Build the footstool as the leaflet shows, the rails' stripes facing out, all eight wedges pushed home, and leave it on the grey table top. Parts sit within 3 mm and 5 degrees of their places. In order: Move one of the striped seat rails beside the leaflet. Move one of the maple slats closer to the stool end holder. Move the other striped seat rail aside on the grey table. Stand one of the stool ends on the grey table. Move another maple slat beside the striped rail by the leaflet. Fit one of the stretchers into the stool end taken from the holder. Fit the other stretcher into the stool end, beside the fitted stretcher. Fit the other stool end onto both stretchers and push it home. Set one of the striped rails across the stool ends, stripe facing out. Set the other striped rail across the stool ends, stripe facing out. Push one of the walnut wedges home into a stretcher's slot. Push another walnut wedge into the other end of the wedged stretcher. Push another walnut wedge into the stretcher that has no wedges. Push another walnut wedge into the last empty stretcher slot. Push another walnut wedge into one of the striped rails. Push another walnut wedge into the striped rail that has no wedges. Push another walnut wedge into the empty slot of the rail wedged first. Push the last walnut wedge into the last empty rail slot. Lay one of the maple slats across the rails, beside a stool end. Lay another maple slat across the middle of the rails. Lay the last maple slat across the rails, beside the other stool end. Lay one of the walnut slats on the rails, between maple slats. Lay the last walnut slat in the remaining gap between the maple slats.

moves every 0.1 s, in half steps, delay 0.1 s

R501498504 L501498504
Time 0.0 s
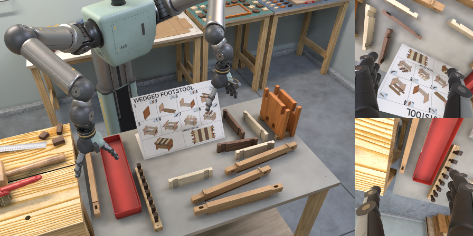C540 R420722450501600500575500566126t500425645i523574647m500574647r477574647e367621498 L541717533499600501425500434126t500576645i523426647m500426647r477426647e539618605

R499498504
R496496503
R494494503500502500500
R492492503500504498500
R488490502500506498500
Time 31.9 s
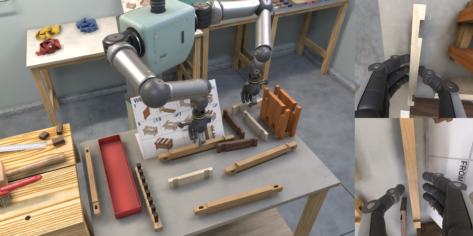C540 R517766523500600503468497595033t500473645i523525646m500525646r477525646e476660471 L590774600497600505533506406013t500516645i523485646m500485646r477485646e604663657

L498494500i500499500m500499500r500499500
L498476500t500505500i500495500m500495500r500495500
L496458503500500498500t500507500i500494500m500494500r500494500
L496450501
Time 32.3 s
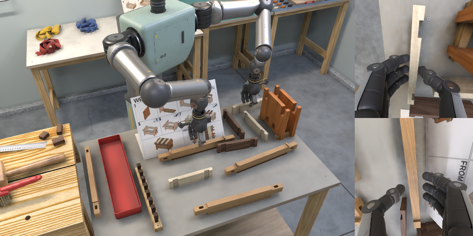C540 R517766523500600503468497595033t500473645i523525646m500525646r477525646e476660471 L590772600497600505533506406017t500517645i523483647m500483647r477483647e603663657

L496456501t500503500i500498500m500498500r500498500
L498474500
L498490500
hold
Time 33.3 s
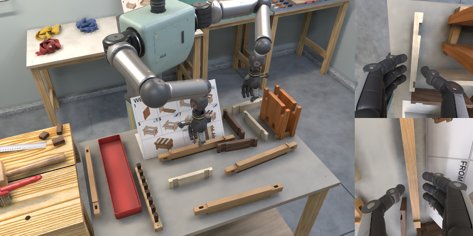C540 R517766523500600503468497595033t500473645i523525646m500525646r477525646e476660471 L590764600498600505533506406026t500523645i523479647m500479647r477479647e602661660

hold
hold
hold
L496486472t500504500i500497500m500497500r500497500
L493476442500498502500t500508500i500493500m500493500r500493500
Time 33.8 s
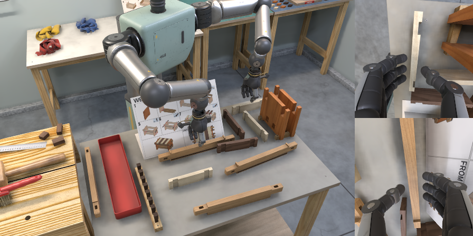C540 R517766523500600503468497595033t500473645i523525646m500525646r477525646e476660471 L589764600498600505533506406026t500523645i523479647m500479647r477479647e602661660

L491468416501496506500t500509500i500492500m500492500r500492500
L490466396500496510500
L490466386498494512500e520478398
L490470386497494517500e513480403
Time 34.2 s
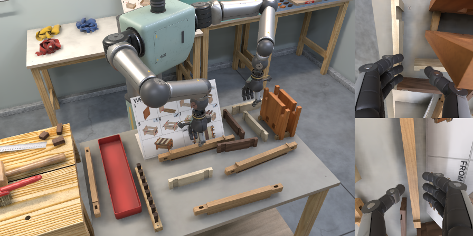C540 R517766523500600503468497595033t500473645i523525646m500525646r477525646e476660471 L588758583493600505535507407041t500530645i523471647m500471647r477471647e607658644

L492470382493494519500
L492476384491494520500
L494482384491494520500
L498486383489494518500
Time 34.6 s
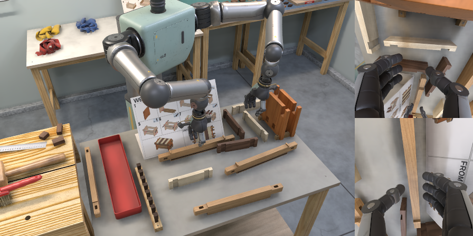C540 R517766523500600503468497595033t500473645i523525646m500525646r477525646e476660471 L586752554478598500539509408044t500532645i523470647m500470647r477470647e609655620

L499490381488496516500
L502496382488498516500
L506504382488498514500
L510512383488498512500
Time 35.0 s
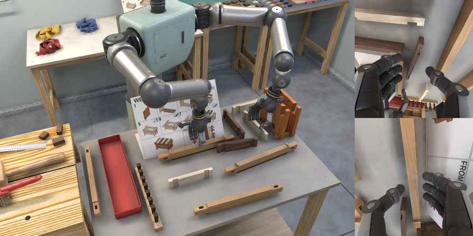C540 R517766523500600503468497595033t500473645i523525646m500525646r477525646e476660471 L586751531467594493540507409044t500532645i523470647m500470647r477470647e606657606

L512522399489498510500
L513532415491500507500
L510542448494500503500
L504544477496498501500
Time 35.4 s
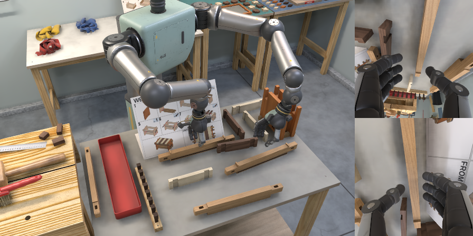C540 R517766523500600503468497595033t500473645i523525646m500525646r477525646e476660471 L589756508459590487540504408044t500532645i523470647m500470647r477470647e599663586

L501530496
L500508502
hold
hold
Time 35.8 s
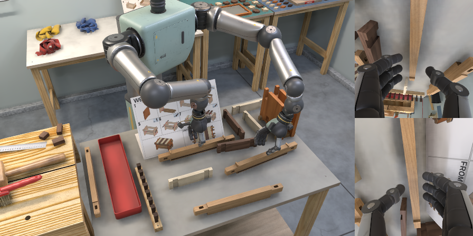C540 R517766523500600503468497595033t500473645i523525646m500525646r477525646e476660471 L590762504458590485540503409044t500532645i523470647m500470647r477470647e596667582

L498530502t500498500i500502500m500502500r500502500
L499560504500502500500t500495500i500505500m500505500r500505500
L499566504
L498556502t500495500i500504500m500504500r500504500
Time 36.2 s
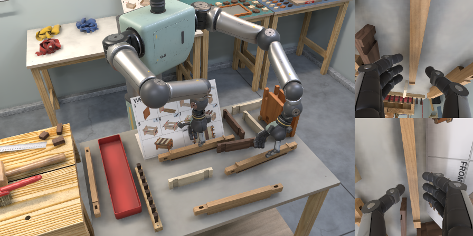C540 R517766523500600503468497595033t500473645i523525646m500525646r477525646e476660471 L590769505458590485540503408041t500531645i523472647m500472647r477472647e595671580

L496540503t500493498i500503499m500503499r500503499
L498524502t500499500i500501500m500501500r500501500
L498512502t500497500i500504500m500504500r500504500
Lt500495501i500507501m500507501r500507501
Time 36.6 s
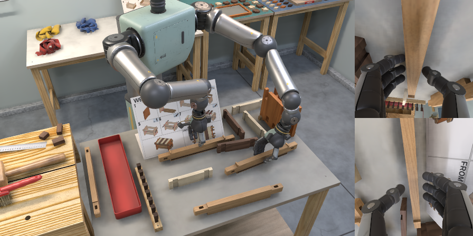C540 R517766523500600503468497595033t500473645i523525646m500525646r477525646e476660471 L590778505458590485540503408031t500525644i523476646m500476646r477476646e592677578

L498500502t500491500i500510500m500510500r500510500
Lt500496500i500505500m500505500r500505500
Lt500495500i500501499m500501499r500505499
Lt500493498i500504499m500504499
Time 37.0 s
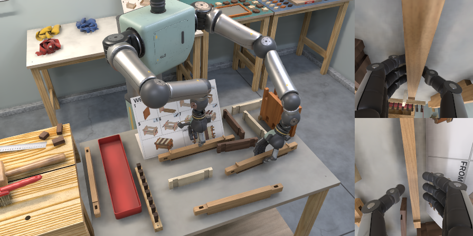C540 R517766523500600503468497595033t500473645i523525646m500525646r477525646e476660471 L590779505458590485540503408018t500519645i523483647m500483647r477483647e591677577

Lt500483493i500510497m500510497r500509497
Lt500475487i500515494m500515494r500514494
Lt500477489i500514495m500513495
Lm500513495r500513495
Lt500479490
hold
Li500513496
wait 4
L499496504
hold
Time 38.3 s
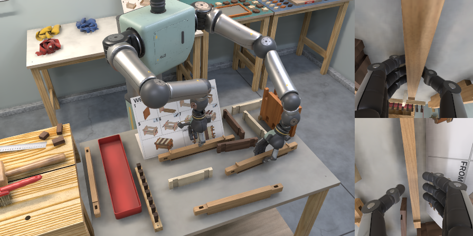C540 R517766523500600503468497595033t500473645i523525646m500525646r477525646e476660471 L590779505459590485540503408016t500518644i523484647m500484646r477484646e591677577

hold
Lt500480491i500512495m500512496r500512496
hold
L498482502500498500500
L498458502
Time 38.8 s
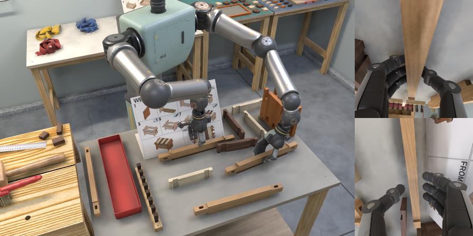C540 R517766523500600503468497595033t500473645i523525646m500525646r477525646e476660471 L590779505459590485540503408016t500518644i523484647m500484646r477484647e592677578

L514440500502488498500
L541432493502472498500i500512496
L569442489501458496500
L587460486502446498500
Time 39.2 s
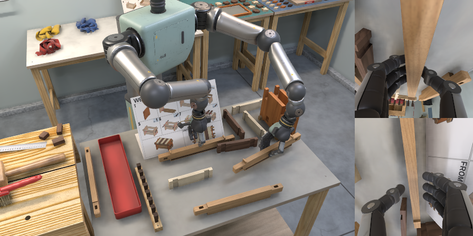C540 R517766523500600503468497595033t500473645i523525646m500525646r477525646e476660471 L597767503463591480553503415016t500518644i523484647m500484647r477484647e596671582

L595478483500440500500
L598492482498440500500
L587508484498446500500
L573524487496456501500
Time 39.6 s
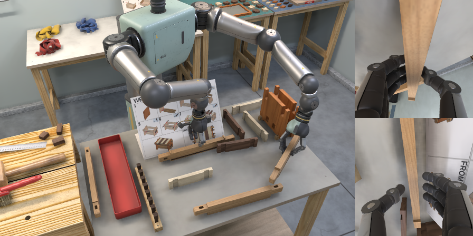C540 R517766523500600503468497595033t500473645i523525646m500525646r477525646e476660471 L621764498476591465586503449016t500518644i523484647m500484647r477484647e596673582

L549536490496470501500
L520542497498484500500
L502532500500492498500t500481492m500511496r500511496
L496514503
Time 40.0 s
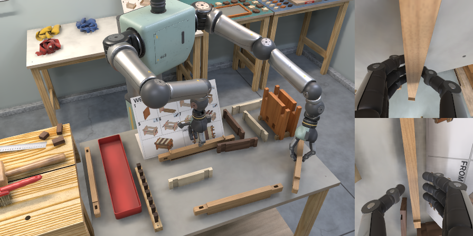C540 R517766523500600503468497595033t500473645i523525646m500525646r477525646e476660471 L628772497481590461593504463016t500518644i523484647m500484647r477484647e590679576

hold
hold
hold
hold
L493496505
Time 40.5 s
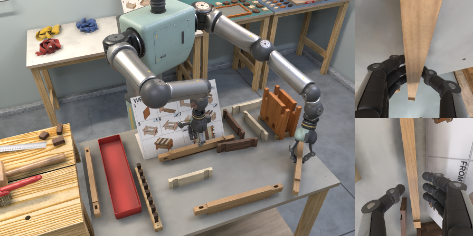C540 R517766523500600503468497595033t500473645i523525646m500525646r477525646e476660471 L628774496482590461593503464017t500518644i523484647m500484647r477484647e589680576

L491496506
hold
hold
hold
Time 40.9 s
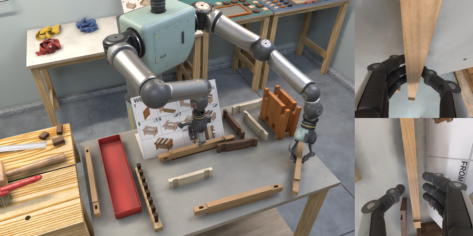C540 R517766523500600503468497595033t500473645i523525646m500525646r477525646e476660471 L628774496482590461593503463017t500518644i523484647m500484647r477484647e590680577

L494510503500500502500e478512479
L496520503498502502500e464524465
L496518501
L494512503
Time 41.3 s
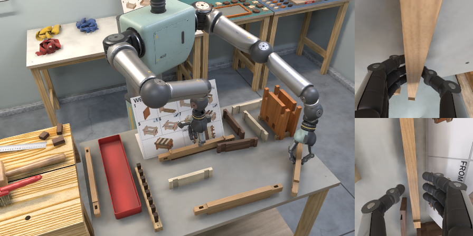C540 R517766523500600503468497595033t500473645i523525646m500525646r477525646e476660471 L628777496480590460593504463017t500518644i523484647m500484647r477484647e587682573

L493510505
L495504505
L495500505
hold
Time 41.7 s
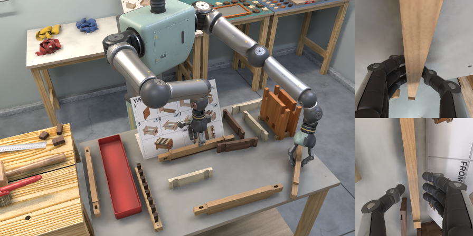C540 R517766523500600503468497595033t500473645i523525646m500525646r477525646e476660471 L628779496480590460593504462017t500518644i523484647m500484647r477484647e584685571

hold
L493498505t500490496i500506498m500506498r500506498
L492494503t500501500i500501500m500501500r500501500
Li500499500m500499500r500499500
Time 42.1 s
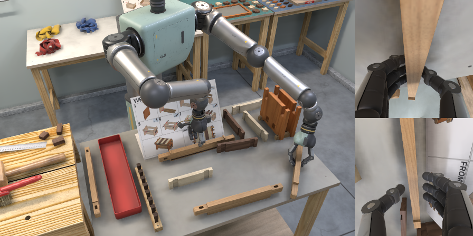C540 R517766523500600503468497595033t500473645i523525646m500525646r477525646e476660471 L628779496480590460593504463017t500518644i523484647m500484647r477484647e584685571

L494494503498500500500
Lt500500499i500499500m500499500r500499500
L493492505t500501500i500499500m500499500r500499500
L493476505t500504500i500495500m500495500r500495500
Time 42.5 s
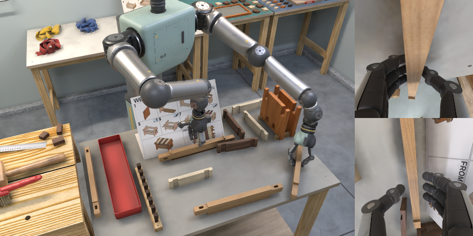C540 R517766523500600503468497595033t500473645i523525646m500525646r477525646e476660471 L628779496480589460593504463021t500520645i523482647m500482647r477482647e584685572

L495456507t500506500i500494500m500494500r500494500
L495448507t500506500
L493454507t500502500
L493472505
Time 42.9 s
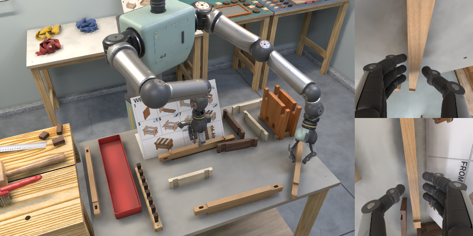C540 R517766523500600503468497595033t500473645i523525646m500525646r477525646e476660471 L628772496480589459593503463031t500525645i523477647m500477647r477477647e590679576

L495490505
hold
L494496503
L493494507t500501500i500498499m500498499r500498499
